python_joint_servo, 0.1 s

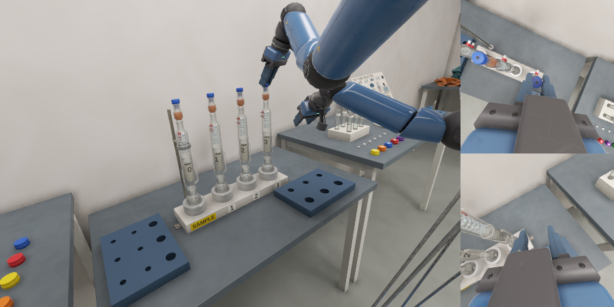R joints -11 0 114 -28 -72 35, 571 -221 286, 69 -32 -64, -42 -91 0, 42. L joints -37 52 71 -22 -100 39, 668 -119 447, 49 9 -87, 18 -98 0, 21. Torso joints 734. Camera 41 509 533, 76 -53 -39, -60 -80 -9
right.servo_j([-0.195, 0.002, 1.983, -0.494, -1.261, 0.603])
right.gripper.move(0.042)
left.servo_j([-0.638, 0.899, 1.237, -0.381, -1.746, 0.673])
left.gripper.move(0.021)
torso.move(0.734)

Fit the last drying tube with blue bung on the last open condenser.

left.servo_j([-0.638, 0.899, 1.235, -0.380, -1.747, 0.673])
left.gripper.move(0.042)
